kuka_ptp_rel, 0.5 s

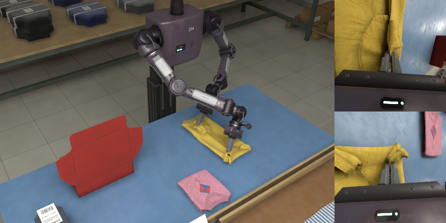R joints 46 -9 -70 40 -19 -87 68, 581 -26 29, 37 -57 -73, 0 -79 61, 2. L joints -5 36 -46 112 -29 -30 93, 318 -25 38, 26 -65 -72, 0 -74 67, 4. Torso joints 820. Base. Camera 1588 -1091 1350, -67 45 -60, 56 83 -1

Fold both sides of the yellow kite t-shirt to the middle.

R: PTP_REL {A1 0.02, A2 -0.05, A3 0.06, A4 -0.14, A5 0.00, A6 0.04, A7 -0.07}
R: GRIP(17.4)
L: PTP_REL {A1 0.06, A2 -0.05, A3 0.00, A4 0.06, A5 -0.14, A6 -0.13, A7 0.14}
L: GRIP(18.9)
